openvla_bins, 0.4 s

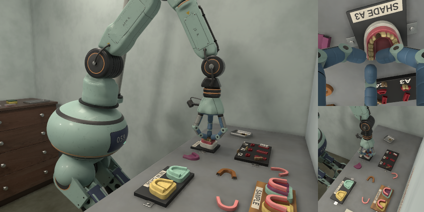R 180 115 764, -2 99 16, 96 -2 27, 16, tips 0 -16 133, 14 8 132, -14 8 133. Base. Camera 1008, 2 -99 -16

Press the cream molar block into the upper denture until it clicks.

126 128 131 128 128 128 0 128 132 128 125 127 128 131 126 128 128 128 128
